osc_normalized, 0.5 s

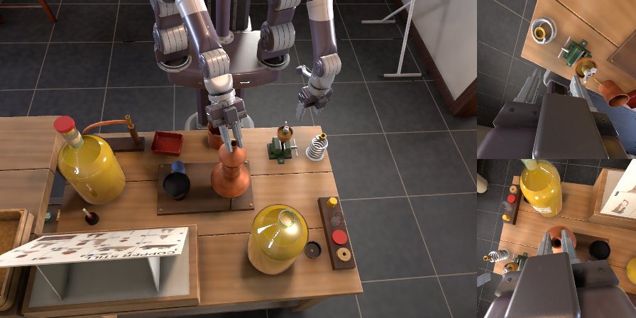R 538 -8 1037, 56 21 -80, 35 -94 0, 22. L 333 276 904, -1 -1 -100, 31 -95 0, 61. Base. Camera 1039 -84 1813, -50 9 -86, 9 99 6

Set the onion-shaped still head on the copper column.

[0.003, 0.001, -0.077, 0.000, 0.000, 0.000, 0.71, 0.000, 0.000, 0.000, 0.000, 0.000, 0.000, -0.29, 0.000, 0.000, 0.000]
